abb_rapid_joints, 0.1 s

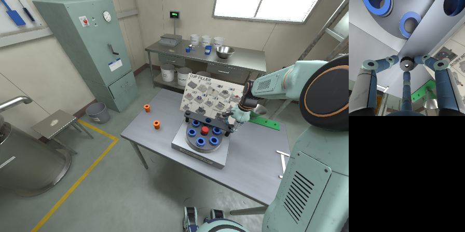R joints 11 21 100 3 50 4, 472 -87 166, 0 1 -100, 96 -28 0, 40, tips 0 -29 147, 24 14 147, -25 14 146. Torso joints 260. Base. Camera 52 215 706, 66 5 -75, 7 -100 0
MoveAbsJ [10.6,21.3,99.9,2.8,50.2,4.1], vmax, fine, tool0;
g_MoveTo 40.5;
Set_thumb [0.0,-28.7,146.7];
Set_index [24.1,13.8,146.6];
Set_middle [-24.6,14.0,146.3];
Set_torso [259.7];
Set_base [0.0,0.0,0.0];

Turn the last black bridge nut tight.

MoveAbsJ [10.7,21.4,99.8,3.0,50.4,-23.0], vmax, fine, tool0;
g_MoveTo 40.3;
Set_thumb [0.0,-27.9,146.9];
Set_index [23.7,13.6,146.2];
Set_middle [-24.2,13.6,146.6];
